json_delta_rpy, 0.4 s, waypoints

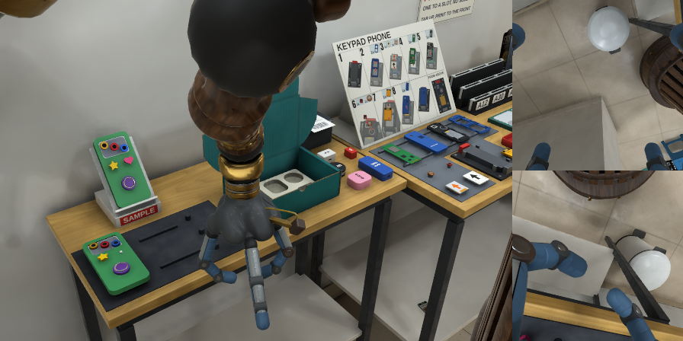R 379 -117 874, -10 10 -99, 74 67 0, 38, tips 0 -29 163, 143 0 160, 0 29 163, -147 0 156. L 730 242 1122, 0 0 -100, 0 -100 0, 195, tips 0 110 179, 110 0 179, 0 -110 179, -110 0 179. Camera 3 489 1552, 43 -73 -52, -86 -50 0

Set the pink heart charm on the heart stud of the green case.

{"right": {"position": {"x": 2.8, "y": 2.3, "z": 15.0}, "rotation": {"roll": 0.8, "pitch": 0.3, "yaw": 2.8}, "thumb": {"thumb_x": 0.0, "thumb_y": 0.5, "thumb_z": 0.4}, "index": {"index_x": 3.1, "index_y": 0.0, "index_z": -3.0}, "middle": {"middle_x": 0.0, "middle_y": 0.1, "middle_z": -0.1}, "ring": {"ring_x": -0.9, "ring_y": 0.0, "ring_z": -1.6}}, "left": {"position": {"x": 0.1, "y": 0.1, "z": 0.0}}}
